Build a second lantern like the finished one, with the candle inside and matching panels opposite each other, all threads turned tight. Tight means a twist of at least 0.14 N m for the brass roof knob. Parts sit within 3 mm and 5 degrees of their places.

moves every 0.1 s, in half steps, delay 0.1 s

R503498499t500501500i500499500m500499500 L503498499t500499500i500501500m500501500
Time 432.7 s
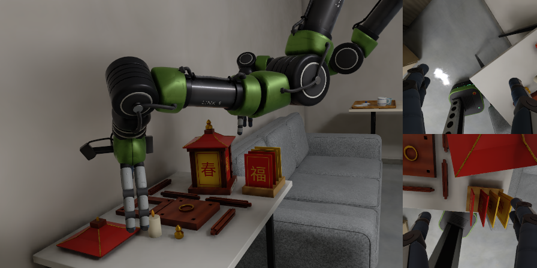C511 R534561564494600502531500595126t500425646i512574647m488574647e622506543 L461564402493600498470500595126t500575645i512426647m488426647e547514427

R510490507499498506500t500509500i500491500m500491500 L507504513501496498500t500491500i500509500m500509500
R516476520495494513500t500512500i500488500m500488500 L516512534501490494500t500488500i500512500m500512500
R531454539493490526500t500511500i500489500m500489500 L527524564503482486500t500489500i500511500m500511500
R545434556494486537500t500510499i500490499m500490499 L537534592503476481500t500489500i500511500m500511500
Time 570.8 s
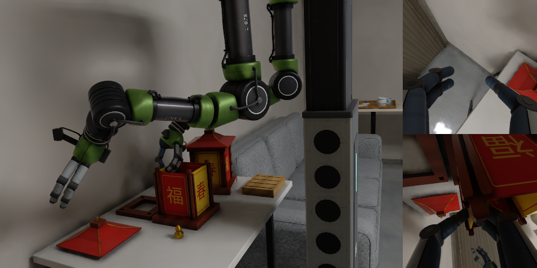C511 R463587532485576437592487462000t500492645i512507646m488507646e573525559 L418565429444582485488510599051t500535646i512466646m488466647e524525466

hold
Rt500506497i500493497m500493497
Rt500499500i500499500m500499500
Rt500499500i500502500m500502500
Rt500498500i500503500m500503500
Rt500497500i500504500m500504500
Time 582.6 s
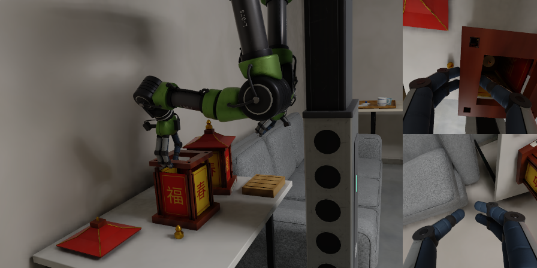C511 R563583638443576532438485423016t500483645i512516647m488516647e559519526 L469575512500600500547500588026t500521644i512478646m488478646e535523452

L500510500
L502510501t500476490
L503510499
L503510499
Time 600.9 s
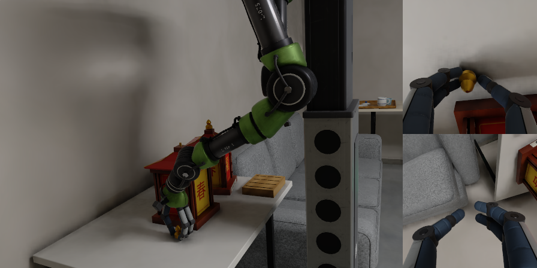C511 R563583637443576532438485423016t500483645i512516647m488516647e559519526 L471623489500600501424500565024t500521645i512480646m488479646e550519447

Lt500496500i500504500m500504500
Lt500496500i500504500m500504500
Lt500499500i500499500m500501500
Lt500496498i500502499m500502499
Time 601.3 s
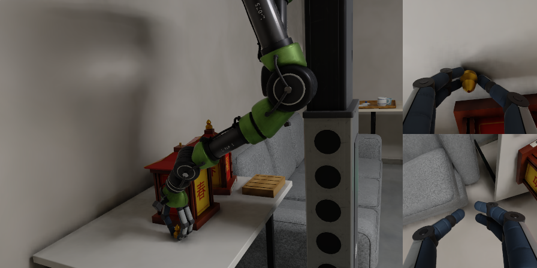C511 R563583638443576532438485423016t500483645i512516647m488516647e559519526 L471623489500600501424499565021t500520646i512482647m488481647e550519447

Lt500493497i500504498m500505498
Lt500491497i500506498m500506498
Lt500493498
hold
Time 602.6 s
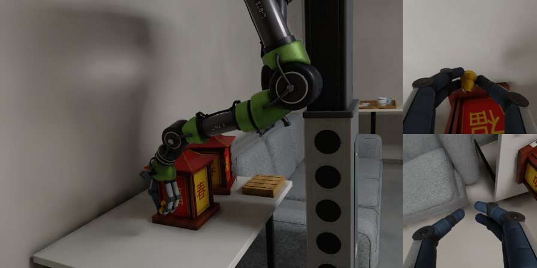C511 R563583637443576532438485423016t500483645i512516647m488516647e559519526 L459598492490599492427498568019t500518645i512483646m488481646e549519444

L423384563488514510500
L425388576492514507500
L432392588496516503500
L440398599501518498500
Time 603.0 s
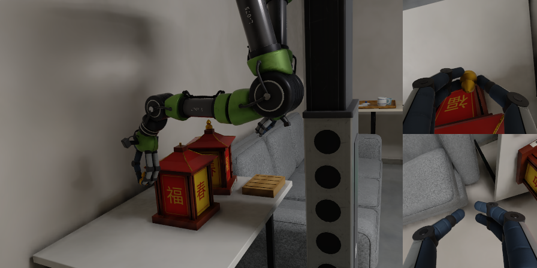C511 R563583637443576532438485423016t500483645i512516647m488516647e559519526 L445579504484598487433499575019t500518645i512483646m488481646e537523449

L451408612506518494500
L460418621507518490500
L469426631509520487500
L476432637510522485500
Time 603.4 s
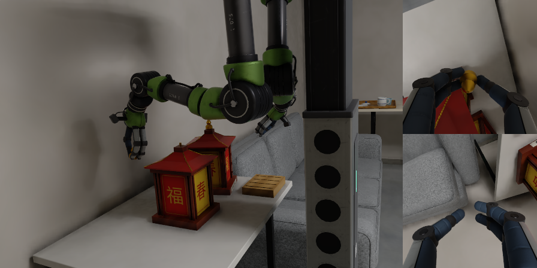C511 R563583638443576532437485423016t500483645i512516647m488516647e559519526 L437564524488599492442499582019t500518645i512483646m488481646e520525460

L481436637510522485500
L486440633508522486500
L490446620507520488500
L493452603506516489500
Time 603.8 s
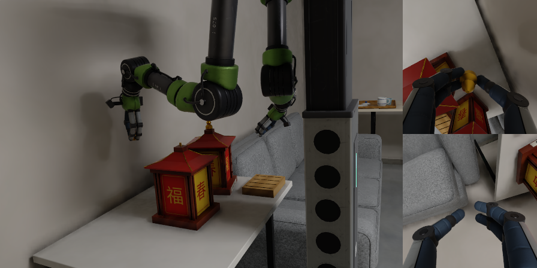C511 R563583638443576532437485423016t500483645i512516647m488516647e559519526 L434554547496600497453500588019t500518645i512483646m488481646e504523475

L497462578505512491500
L498472558504510493500
L501482532
L500490513
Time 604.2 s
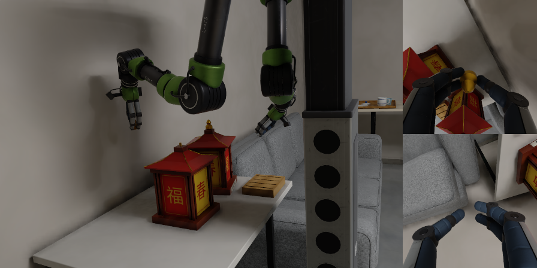C511 R563583638443576531437485423016t500483645i512516647m488516647e559519526 L434549559500600499459501591019t500518645i512483646m488481646e497521484

hold
hold
L501498498502500501500
hold
B497501500
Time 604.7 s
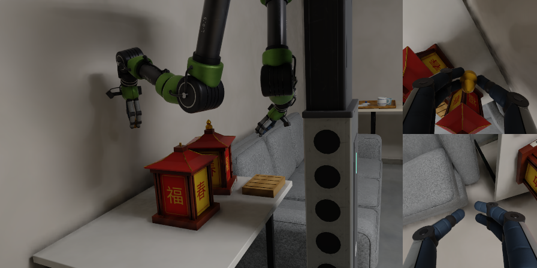C511 R563583638443576532437485423016t500483645i512516647m488516647e559519526 L434549560500600500459500591019t500518645i512483646m488481646e497520484

B490504500
B479508500
B468513500
B457517500
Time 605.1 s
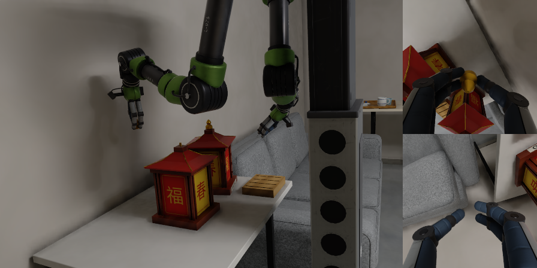C511 R568583632444576531437485423016t500483645i512516647m488516647e564519520 L438549554500600500459500591019t500518645i512483646m488481646e503521477

B449520500
B443522500
B440523500
B439524499
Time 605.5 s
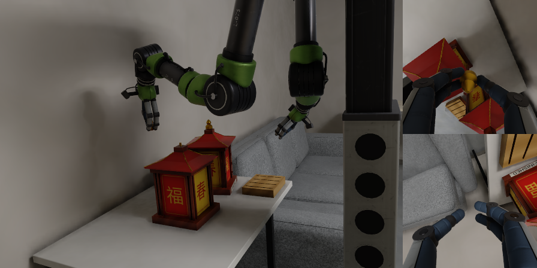C511 R585583612443576532437485423016t500483645i512516647m488516647e581519500 L457548534500600500459500591019t500518645i512483646m488481646e520521458

B440524499
B443523500
B447521500
B454518500
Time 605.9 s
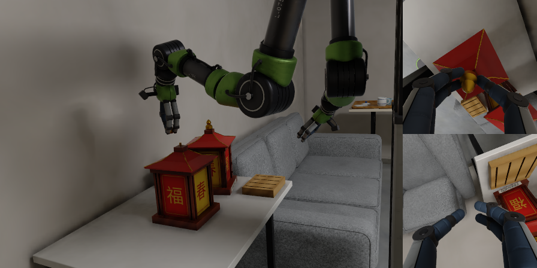C511 R603583591443576532437485423016t500483645i512516647m488516647e599519480 L474549514500600500459500591019t500518645i512483646m488481646e537520438

B462515500
B473511500
B484506500
hold
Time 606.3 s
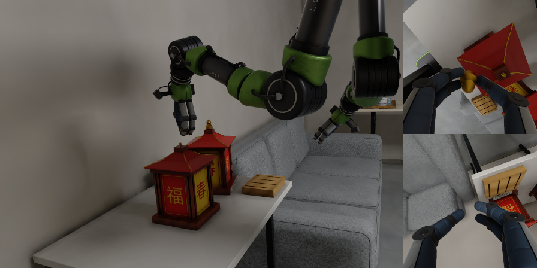C511 R612582580443576532437485423016t500483645i512516647m488516647e607519470 L483548503500600501459499591019t500518645i512483646m488481646e546520428

hold
hold
hold
hold
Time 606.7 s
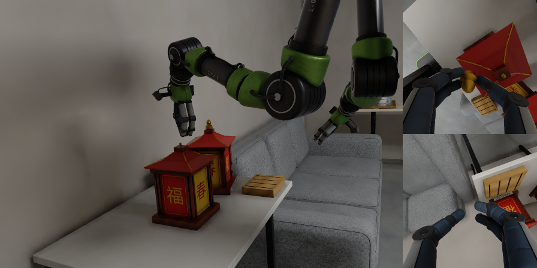C511 R611583582444576531437485423016t500483645i512516647m488516647e607519470 L482549505500600500459500591019t500518645i512483646m488481646e546520428

hold
L499496515
L488500544500502500500
L478502579499504502500
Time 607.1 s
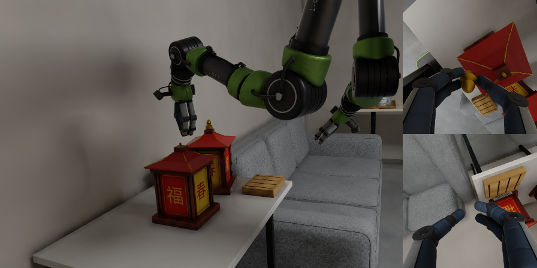C511 R612583581443576532437485423016t500483645i512516647m488516647e607519470 L482549506500600500459500591019t500518645i512483646m488481646e544520430

L476504596
L477508594502500501500
L483514577503496499500
L492524545
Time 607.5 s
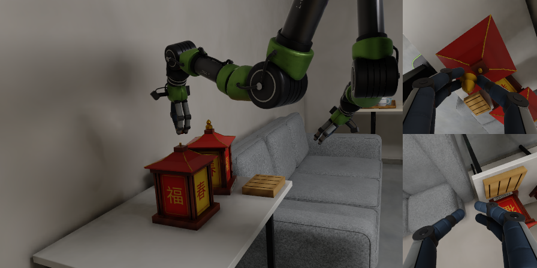C511 R611583582443576531437485423016t500483645i512516647m488516647e607519470 L477551522500600500460500592019t500518645i512483646m488481646e538514440

L499532520
R502498496 L501526503
hold
hold
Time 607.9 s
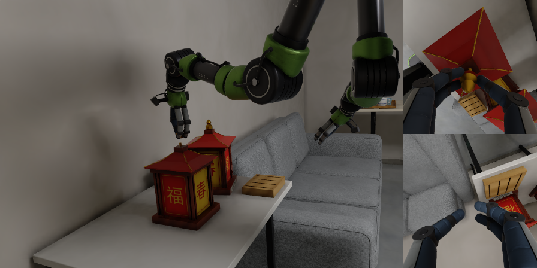C511 R612583582443576532437485423016t500483645i512516647m488516647e607519470 L477555525500600501459500591019t500518645i512483646m488481646e538513442

hold
hold
hold
hold
hold
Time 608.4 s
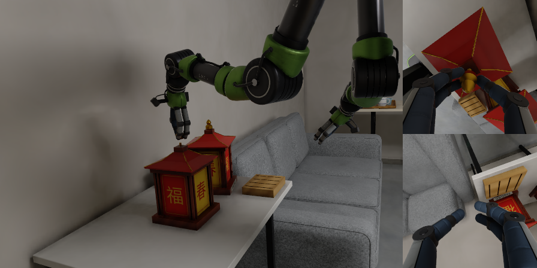C511 R612583582443576532437485423016t500483645i512516647m488516647e607519470 L477555525500600501459499591019t500518645i512483646m488481646e538513442

L503496495
hold
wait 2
L501498498
L498502499501500498500
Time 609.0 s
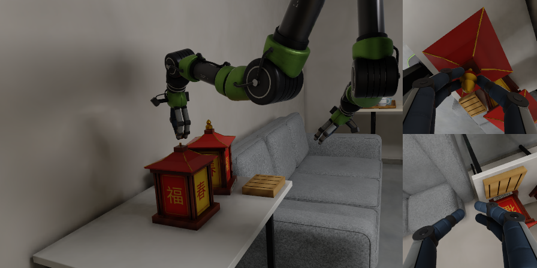C511 R612583582443576532437485423016t500483645i512516647m488516647e607519470 L477555525500600501459499591019t500518645i512483646m488481646e538513442

L498506499500500496500
L497508501501500494500
L497508501501500494500
L497508501500500496500
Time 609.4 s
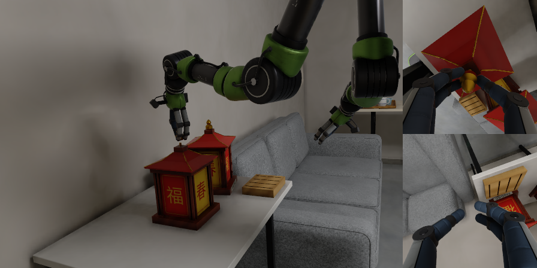C511 R612583582443576532437485423016t500483645i512516647m488516647e607519470 L477557525503600501459500591019t500518645i512483646m488481646e536513442

L498510499
L501512498
L502512496
L504512497
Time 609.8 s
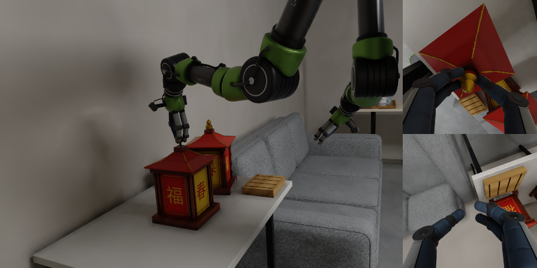C511 R612583582443576532437485423016t500483645i512516647m488516647e607519470 L476559525504600501459501591019t500518645i512483646m488481646e536512442

L502512496
L501508498t500494499m500507498
hold
hold
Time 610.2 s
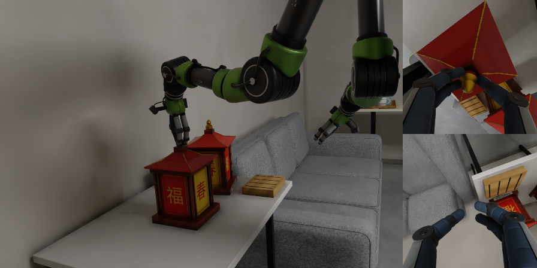C511 R612583582443576532437485423016t500483645i512516647m488516647e607519470 L476561525504600501459501591019t500518645i512483646m488481646e536513442

hold
L501498498500512500500
L503498499500526500500
L503498499502552501500t500495498i500504499m500506498
L504498497502574501500
